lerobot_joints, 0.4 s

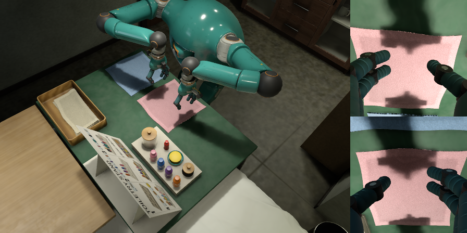R joints 118 35 -65 117 -83 98 110, 350 33 107, 1 0 -100, -100 1 -1, 50, tips 0 -34 145, 12 33 147, -12 33 147. L joints 132 93 -91 140 -75 80 71, 357 230 107, 1 -1 -100, 100 -3 1, 50, tips 0 34 145, 12 -33 147, -12 -33 147. Torso joints 355. Base. Camera 942 719 1057, -43 -40 -81, -73 68 5
{"right_j1.pos": 118.3, "right_j2.pos": 34.6, "right_j3.pos": -65.0, "right_j4.pos": 117.0, "right_j5.pos": -83.2, "right_j6.pos": 98.2, "right_j7.pos": 109.7, "right_grip.pos": 39, "right_thumb_x.pos": 0.0, "right_thumb_y.pos": -33.8, "right_thumb_z.pos": 145.4, "right_index_x.pos": 11.5, "right_index_y.pos": 32.9, "right_index_z.pos": 146.6, "right_middle_x.pos": -11.5, "right_middle_y.pos": 33.1, "right_middle_z.pos": 146.6, "left_j1.pos": 132.1, "left_j2.pos": 93.3, "left_j3.pos": -91.4, "left_j4.pos": 140.2, "left_j5.pos": -74.5, "left_j6.pos": 80.2, "left_j7.pos": 71.4, "left_grip.pos": 40, "left_thumb_x.pos": 0.0, "left_thumb_y.pos": 34.3, "left_thumb_z.pos": 145.1, "left_index_x.pos": 11.5, "left_index_y.pos": -33.0, "left_index_z.pos": 146.7, "left_middle_x.pos": -11.5, "left_middle_y.pos": -32.8, "left_middle_z.pos": 146.5, "t1.pos": 355.4, "forward.pos": 0.0, "left.pos": 0.0, "turn_left.pos": 0.0}

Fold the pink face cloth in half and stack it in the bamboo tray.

{"right_j1.pos": 118.4, "right_j2.pos": 33.7, "right_j3.pos": -65.2, "right_j4.pos": 117.1, "right_j5.pos": -83.4, "right_j6.pos": 97.9, "right_j7.pos": 110.7, "right_grip.pos": 40, "right_thumb_x.pos": 0.0, "right_thumb_y.pos": -33.9, "right_thumb_z.pos": 145.3, "right_index_x.pos": 11.5, "right_index_y.pos": 33.0, "right_index_z.pos": 146.5, "right_middle_x.pos": -11.5, "right_middle_y.pos": 33.2, "right_middle_z.pos": 146.6, "left_j1.pos": 131.7, "left_j2.pos": 94.3, "left_j3.pos": -91.5, "left_j4.pos": 140.9, "left_j5.pos": -74.3, "left_j6.pos": 80.4, "left_j7.pos": 70.9, "left_grip.pos": 40, "left_thumb_x.pos": 0.0, "left_thumb_y.pos": 34.4, "left_thumb_z.pos": 145.1, "left_index_x.pos": 11.5, "left_index_y.pos": -33.1, "left_index_z.pos": 146.6, "left_middle_x.pos": -11.5, "left_middle_y.pos": -32.9, "left_middle_z.pos": 146.5, "t1.pos": 355.4, "forward.pos": 0.0, "left.pos": 0.0, "turn_left.pos": 0.0}
